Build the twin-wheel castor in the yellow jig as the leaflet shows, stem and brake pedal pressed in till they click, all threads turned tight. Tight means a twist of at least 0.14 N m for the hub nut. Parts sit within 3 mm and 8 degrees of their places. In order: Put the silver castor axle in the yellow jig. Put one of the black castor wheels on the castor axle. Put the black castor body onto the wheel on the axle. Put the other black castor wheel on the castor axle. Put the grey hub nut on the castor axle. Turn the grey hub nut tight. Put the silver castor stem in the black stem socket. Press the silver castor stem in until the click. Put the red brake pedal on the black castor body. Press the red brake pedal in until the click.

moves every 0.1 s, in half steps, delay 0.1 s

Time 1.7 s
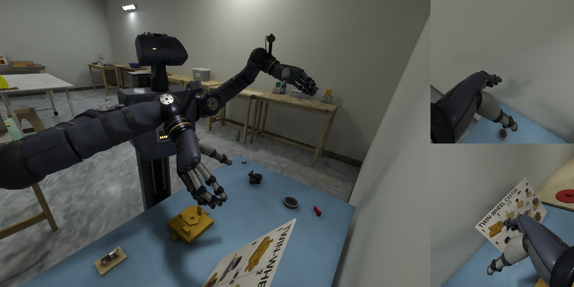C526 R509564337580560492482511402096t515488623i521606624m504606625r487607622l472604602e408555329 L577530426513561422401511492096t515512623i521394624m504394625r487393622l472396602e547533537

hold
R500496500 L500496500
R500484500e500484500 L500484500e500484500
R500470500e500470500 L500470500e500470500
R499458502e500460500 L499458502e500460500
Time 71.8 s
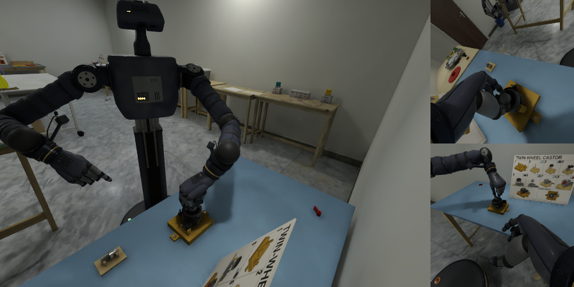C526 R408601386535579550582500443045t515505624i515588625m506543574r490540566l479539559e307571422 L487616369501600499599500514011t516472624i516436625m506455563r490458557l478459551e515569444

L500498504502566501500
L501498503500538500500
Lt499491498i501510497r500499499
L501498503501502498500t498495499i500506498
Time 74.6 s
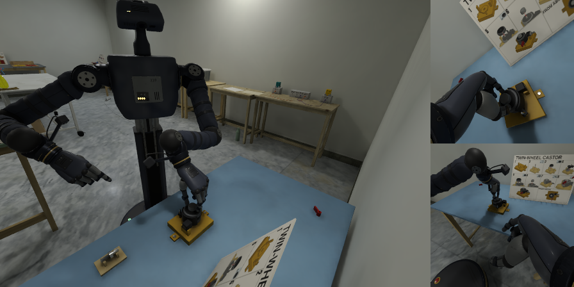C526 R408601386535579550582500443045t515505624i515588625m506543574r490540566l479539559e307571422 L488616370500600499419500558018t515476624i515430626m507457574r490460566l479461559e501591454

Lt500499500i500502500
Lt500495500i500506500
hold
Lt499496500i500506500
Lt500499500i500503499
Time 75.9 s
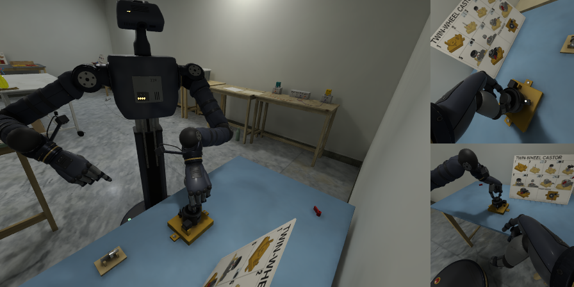C526 R408601386535579550582500443045t515505624i515588625m506543574r490540566l479539559e307571422 L488616369501600501489500599011t516472624i515436625m507456568r490460560l479461555e520587464

L499500497499602502500
L498500499501600503500m500500497r500499498l500499498
L500500500501600503500
L498500499499602502500
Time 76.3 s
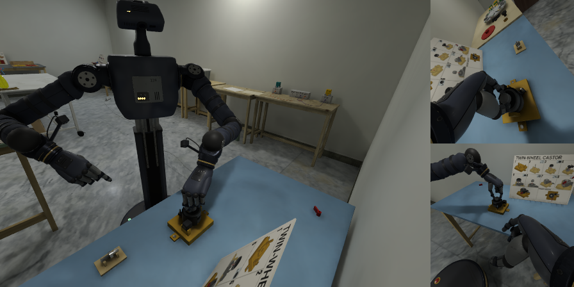C526 R408601386535579550582500443045t515505624i515588625m506543574r490540566l479539559e307571422 L488616369501600501561499579011t516472624i515436625m507456565r490459558l479460552e525579460

L498500499499604502500m500499498r499499499l500499499
L498500499502604501500
L497500501502604501500
L496500503500590500500r500499499
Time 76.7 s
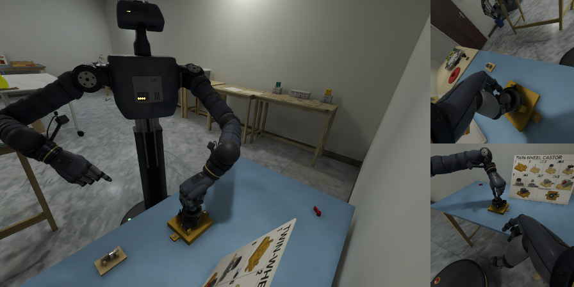C526 R408601386535579550582500443045t515505624i515588625m506543574r490540566l479539559e307571422 L487616369500600500599500513011t516472624i515436625m507455563r490458557l478459551e515568444

L498500504500568500500
L500498504502540501500
hold
L502498501501504498500
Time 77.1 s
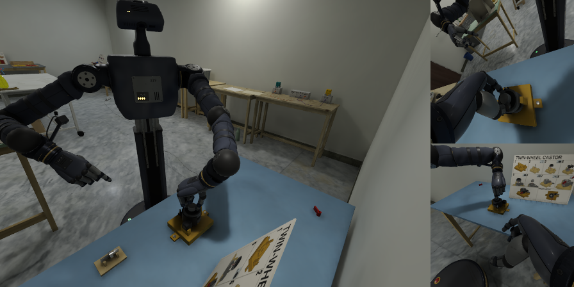C526 R408601386535579551582500443045t515505624i515588625m506543574r490540566l479539559e307571422 L487616369499600500596501471011t516472624i515436625m507455562r490457556l478459551e506561435

hold
hold
L500500500500498500500t500490497i502510497
L500500500500494500500t500496499i501504499
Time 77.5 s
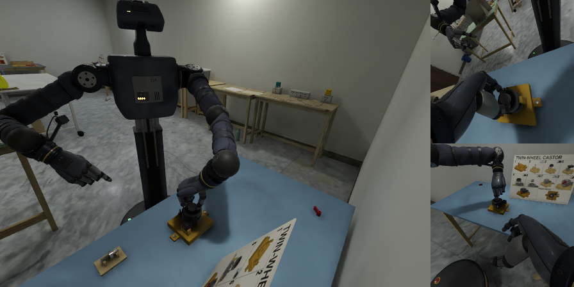C526 R408601386535579550582500443045t515505624i515588625m506543574r490540566l479539559e307571422 L487616369500600500595500470011t516472624i515436625m507455562r490457556l478459551e506561435

L501500503500476500500t500501500i500499500
L500500504500452500500t500502500i499498500
L501500503500426500500t500503500i499497500
L499500502500406500500t500503500i500497500
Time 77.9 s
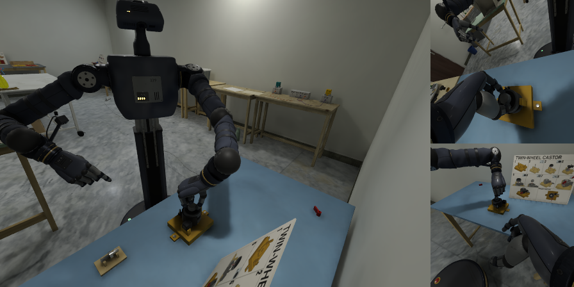C526 R408601386535579551582500443045t515505624i515588625m506543574r490540566l479539559e307571422 L487616369500600500600500496014t515474624i515434626m507455562r490457556l478459551e515569445

L499498502500398500500i500496500m500500502r500501501l500501501e557550583
L498498499497398501500m500501506r500503503l501502503
L498500499497400501500m500502507r500502506l501502505
L498502499499402502500m499501507e507540547
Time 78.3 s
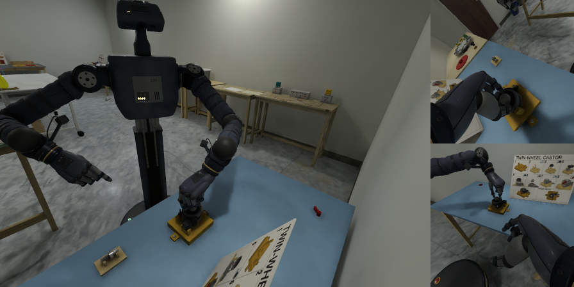C526 R408601386535579551582500443045t515505624i515588625m506543574r490540566l479539559e307571422 L487616369501600500575499566018t515476624i515430626m507456567r490460558l478460553e525579461

L498500499499402502500m499500505r500500503
L501500498500400500500m500500502r500500502l500500502
L501500498500400500500m500500502r500500502
L501500498500398500500i500501500r500500502l500500502
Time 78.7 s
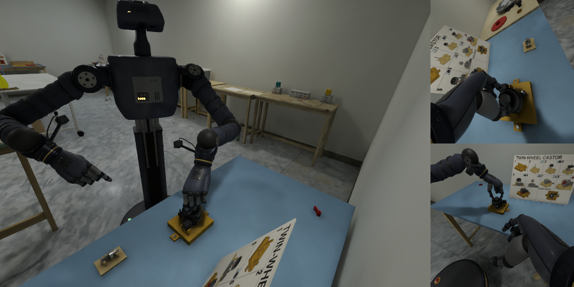C526 R408601386535579550582500443045t515505624i515588625m506543574r490540566l479539559e307571422 L487616369500600500509500600018t515476624i515429626m506457572r490460563l479461557e521587464

L500500500501396498500m500499502r500500502
L500500500501396498500r500500502l501500502
L499502502501412498500
L500502504503432499500l500500501
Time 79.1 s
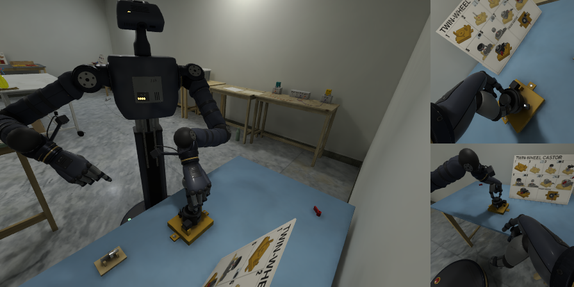C526 R408601386535579550582500443045t515505624i515588625m506543574r490540566l479539559e307571422 L487616369499600499438500578018t515476624i515430626m506456574r490460566l479461559e506591457

L500502504503460499500
hold
hold
L502500501503500499500t500498500i500503500
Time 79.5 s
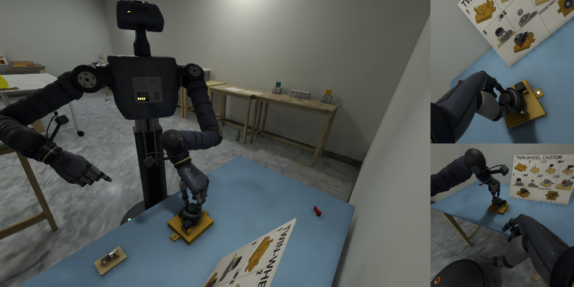C526 R408601386535579550582500443045t515505624i515588625m506543574r490540566l479539559e307571422 L487616370500600499420500561018t515476624i515430626m506456574r490460566l478461560e502592455

Lt500496500i500506500
hold
Lt499496500i500506500
L500500500500502500500t499500500i500502499
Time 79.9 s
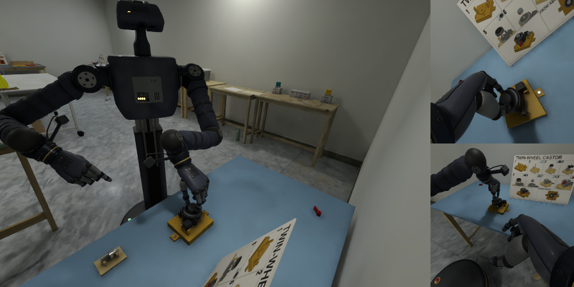C526 R408601386535579550582500443045t515505624i515588625m506543574r490540566l479539559e307571422 L488616370500600500420500561013t515474624i515434626m506456574r490460566l478461560e502591455

L500500500500506500500t501495499i501507498m500500499r500500499l501500499
L502500501500522500500t501490498i501511497m500500497r500500497l501500497
L502500501500544500500t502487497i502512497
L503500499500572500500t501487497m500500497r500500497l501500497
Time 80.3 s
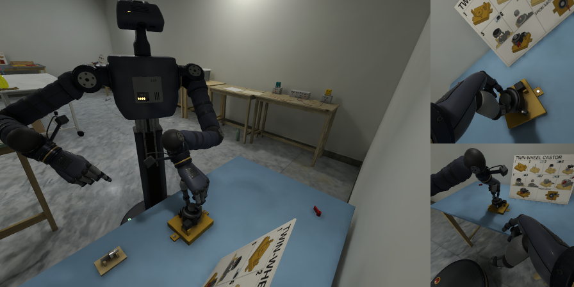C526 R408601386535579551582500443045t515505624i515588625m506543574r490540566l479539559e307571422 L488616370500600501429500570012t515473624i515437625m506456572r490460564l479461558e506592457

L503500499499592502500t501486496i502513496m500500497r500500497l501499497e570484543
L502500501499598502500m500500497
L500500500499600502500t499487497m500500497r500500497l500500498
L499500497499602502500t499488497m500500497l500500498
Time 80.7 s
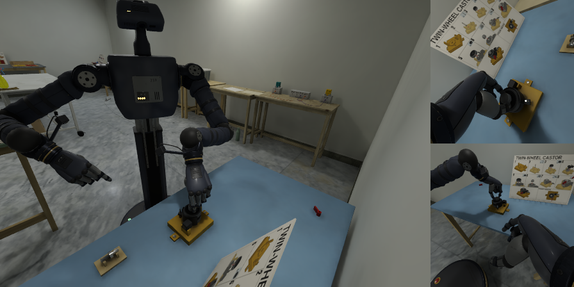C526 R408601386535579550582500443045t515505624i515588625m506543574r490540566l479539559e307571422 L488616369501600501489500599010t517472624i515437625m507456569r490460561l479460555e520587465

L499500497499600502500m500500497r500499497l500500498
L498500499499600502500
L498500499502600501500m500500497l500499499
L498500499502600501500
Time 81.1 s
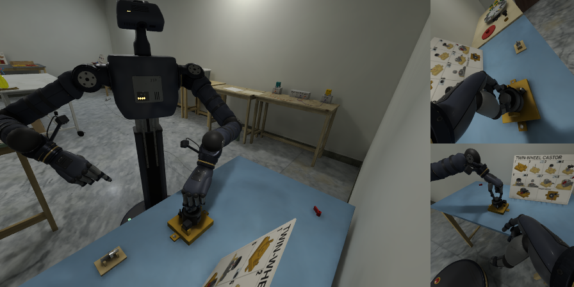C526 R408601386535579550582500443045t515505624i515588625m506543574r490540566l479539559e307571422 L488616369501600500561499579011t517472624i515437625m507456565r490459558l479460552e525578460

L498500499501602503500m500499498r500499499l500499499
L497500501501602503500
L499500502500598500500
L499498502500582500500t498488496r499499499l500499499
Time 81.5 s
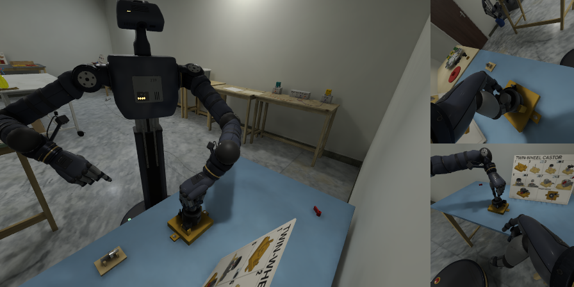C526 R408601386535579550582500443045t515505624i515588625m506543574r490540566l479539559e307571422 L487616369500600500599500515011t516472624i515437625m507455563r490458557l478459551e516569445

L500498504500560500500
L500498504500534500500
hold
hold
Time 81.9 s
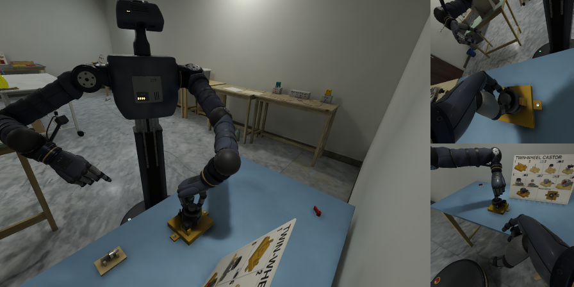C526 R408601386535579551582500443045t515505624i515588625m506543574r490540566l479539559e307571422 L487616369499600500597501477011t515472624i515437625m507455563r490458556l478458551e509563438

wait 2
Lt501487497r500499500
Lt500494499i501507499
Lt499500500i500500501r500501500
L500498500500486500500t500501500i500499500r500501500
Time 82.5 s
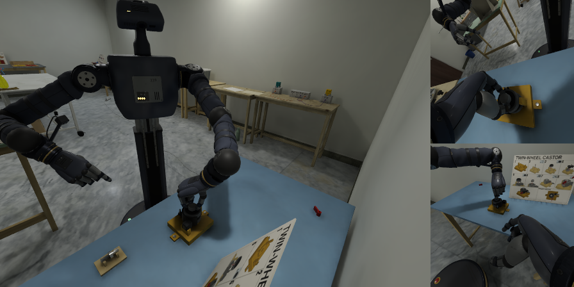C526 R408601386535579550582500443045t515505624i515588625m506543574r490540566l479539559e307571422 L487616369500600500597500477012t515472624i515436626m507455563r490457556l478458551e509563438

L499500502500464500500t500502500i500498499
L501500503500438500500t500503500i500497499
L502500501500414500500
L500500500500402500500i500497500m500501502r500500501l500501501
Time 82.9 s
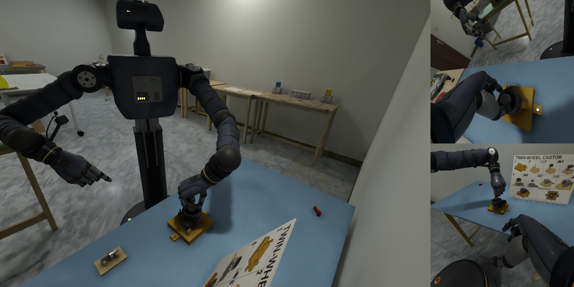C526 R408601386535579551582500443045t515505624i515588625m506543574r490540566l479539559e307571422 L487616370500600500599500513017t514475624i515433625m507455563r490458556l478458550e518572449

L499500502500398500500m500501505r500502503l500501503
L498500499498398499500i500498500m500502507r500501506l500501503
L498500499497400501500m500501507r500501504l501501506e505544550
L498500499499400502500m500500505l501500504
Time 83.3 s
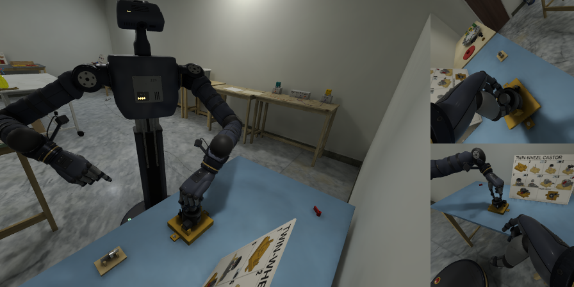C526 R408601386535579551582500443045t515505624i515588625m506543574r490540566l479539559e307571422 L487616369501600500562499578018t514476624i515430625m507457569r490460560l478460554e524581463

L500500500500398500500t501500500m499499503r500500502l500500503e471542516
L501500498500396500500m499500502r500500502l500500502
L501500498500396500500m500500502r500500502
L500500500501396498500r500500502e438522467
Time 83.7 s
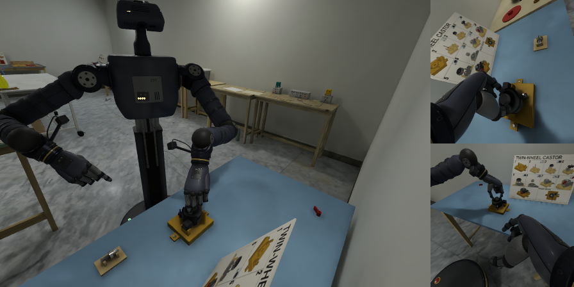C526 R408601386535579550582500443045t515505624i515588625m506543574r490540566l479539559e307571422 L487616369499600500490500599018t515476624i515430625m506457573r490460563l478460558e516590464

L500500500501396498500r500500502e436510454
L502502501501404498500r500500502l501501501
L501502503503422499500
L498502504504448497500
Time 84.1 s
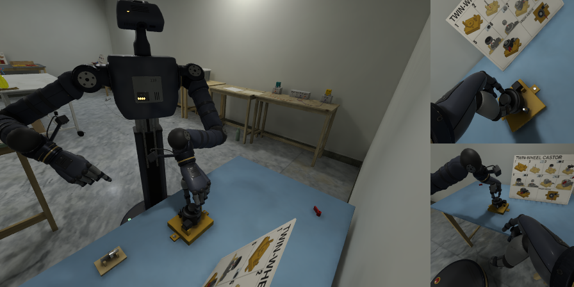C526 R408601386535579551582500443045t515505624i515588625m506543574r490540566l479539559e307571422 L488616369499600499426500567018t515476624i515429625m507457574r490460565l479461559e502592455

L498500504504476497500
hold
hold
hold
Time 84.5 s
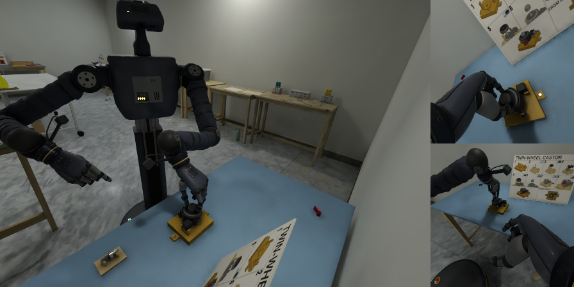C526 R408601386535579550582500443045t515505624i515588625m506543574r490540566l479539559e307571422 L488616370500600500415500553018t515476624i515429625m507457574r490460566l479461560e499591453

L500502500t500496500i500505500
hold
L500500500500502500500t500496500i500505500
Lt500496500i500505500
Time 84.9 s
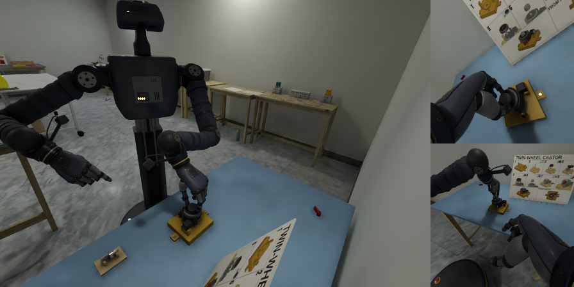C526 R408601386535579550582500443045t515505624i515588625m506543574r490540566l479539559e307571422 L487616370500600500416500554014t515473624i515433625m507457574r490460566l479461560e499591454

Lt500498499i500504499
L500500500500504500500t500493498i501507498m500500498r500500498l500500498
L502500501500524500500t501489497i502510497m500500497r500500497
L504500502500548500500m500500497r500500497l501500497e545498527
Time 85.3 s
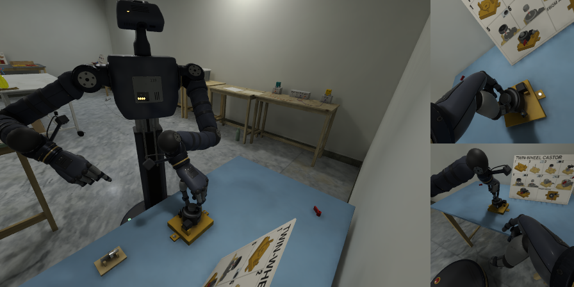C526 R408601386535579551582500443045t515505624i515588625m506543574r490540566l479539559e307571422 L487616370500600500418500557012t515473624i515435625m507457573r490460565l479461558e501592455

L504500500500574500500t501489497i502511497m500500497r500500497
L504500497499594502500t500488497m500500497r500500497l501499497
L501500498499602502500i501512496m500500497r500500497
L501500498500604500500m500500497r500500497l500500498
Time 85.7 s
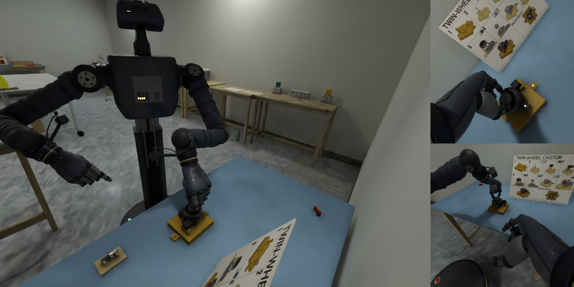C526 R408601386535579550582500443045t515505624i515588625m506543574r490540566l479539559e307571422 L488616370500600500465500594011t516472624i516435625m507457569r490460561l479460555e516589463

L499500497500606500500m500500497r500499497l500500498
L499500497501604503500
L499500497501602503500i502511497m500500497r500499498l500499498
L498500499499602502500
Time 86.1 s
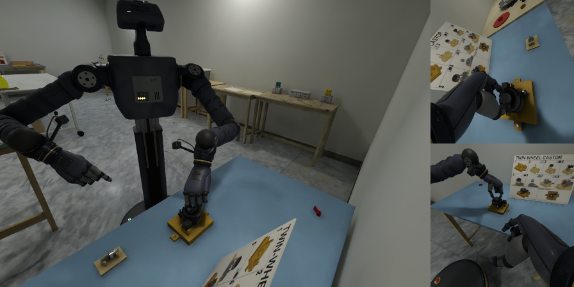C526 R408601386535579550582500443045t515505624i515588625m506543574r490540566l479539559e307571422 L488616369501600501542499591011t516472624i515436625m507456566r490459558l479460553e525581463

L498500499499602502500
L498500499501602503500m500499499r499499499l500499499
L497500501501604503500
L497500501500604500500
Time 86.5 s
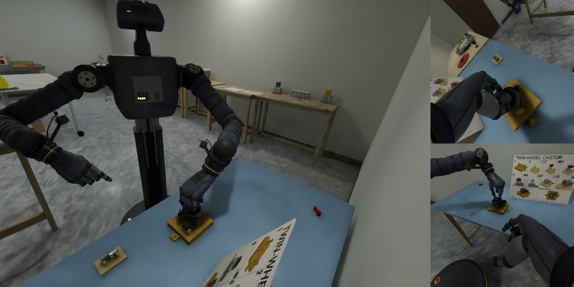C526 R408601386535579550582500443045t515505624i515588625m506543574r490540566l479539559e307571422 L487616369501600500593499536011t516472624i515436625m507456563r490459556l478459551e519572449

L499500502500588500500m500499499r500498499
L501498503500566500500t500490497i502510497
L501498503500536500500t499491498i501509498
L501498503500512500500t499495499i500505499
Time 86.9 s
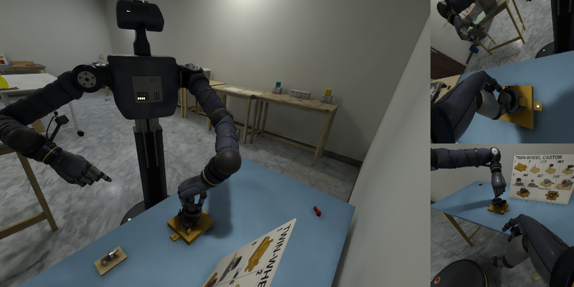C526 R408601386535579551582500443045t515505624i515588625m506543574r490540566l479539559e307571422 L487616369500600500597500477012t516472624i516436625m507455562r490457555l478458551e508563437

Lm500501502r500501501l500500501
Lt500495499i501505499r500501502
L500500500i501505499
Lt500498500i500502500r500499500
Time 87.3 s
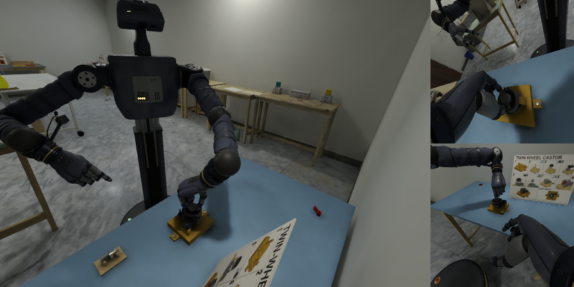C526 R408601386535579550582500443045t515505624i515588625m506543574r490540566l479539559e307571422 L487616369500600500597500475012t515472624i515435625m507456564r490458557l478458552e508562437

Lt500501500i500499500m500499499r500499499l500500499
L501500503500482500500t500502500i500498500
L501500503500458500500t500503500i500497500r500500499
L501500503500434500500
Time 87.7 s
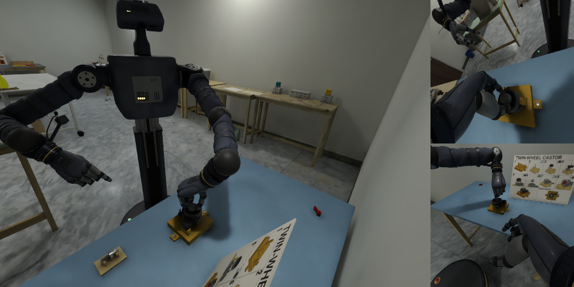C526 R408601386535579551582500443045t515505624i515588625m506543574r490540566l479539559e307571422 L487616369500600500599500485015t515474624i515433625m507455563r490457556l478458551e512566441

L500500500500412500500i500498500m500501501r500501501l501500501
L499500502500400500500m500501505r500502504l500500501e558548582
L499498502500398500500i500499500m500502507l501502505
L498500499499400502500m499501507r500501507l500501503
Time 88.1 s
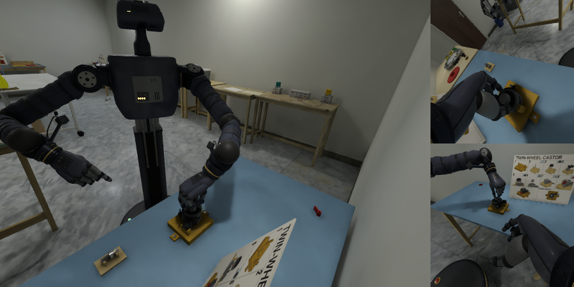C526 R408601386535579551582500443045t515505624i515588625m506543574r490540566l479539559e307571422 L487616370501600501587499550018t515476624i515431626m507456566r490459558l478459552e524576457

L498500499497400501500m499500502l501502505e506540549
L498500499498400499500m500500502r500500504l501501504
L499500497500398500500m500500502r500500502l501501504
L499500497500398500500
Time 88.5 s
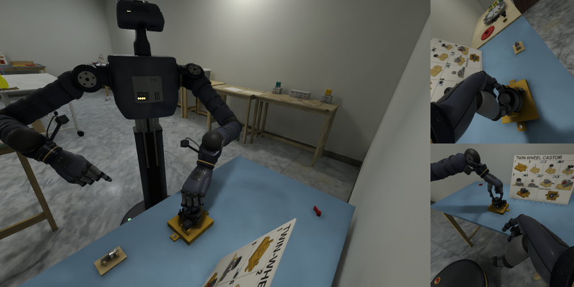C526 R408601386535579550582500443045t515505624i515588625m506543574r490540566l479539559e307571422 L487616370500600500528500596018t515476624i515430626m506457571r490459565l479461558e523584465

L501500498500398500500m500500502r500500501l500500501
L501500498500396500500m500499502
L502500501501396498500
L501500503502408496500
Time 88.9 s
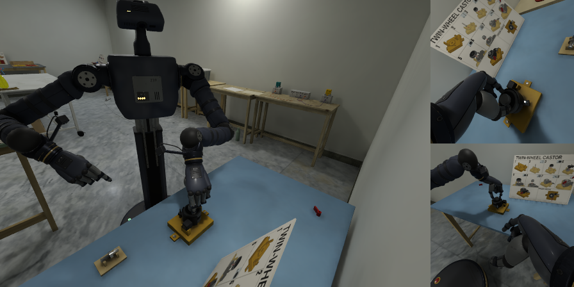C526 R408601386535579550582500443045t515505624i515588625m506543574r490540566l479539559e307571422 L487616369499600499452500588018t515476624i515430626m506457574r490459566l479461559e510591459

L500500504502428496500
L500502504503454499500
L501502503503480499500
hold
